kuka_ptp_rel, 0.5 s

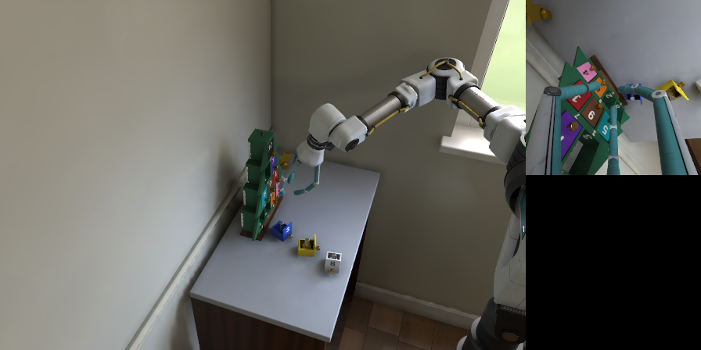R joints 95 58 -106 114 70 -66 -57, 633 -270 916, 33 3 -94, -45 88 -13, 44, tips 0 -35 199, 14 8 199, -30 17 200. Torso joints 362. Base. Camera 294 797 1912, 29 -71 -64, -93 -37 -1

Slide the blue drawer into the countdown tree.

PTP_REL {A1 -0.66, A2 -3.26, A3 3.20, A4 -2.29, A5 4.58, A6 -4.77, A7 26.19}
GRIP(12.9)
SET_thumb({thumb_x 0.0, thumb_y 11.7, thumb_z -0.9})
SET_index({index_x -6.2, index_y -3.1, index_z -2.0})
SET_middle({middle_x 12.7, middle_y -7.2, middle_z -1.9})
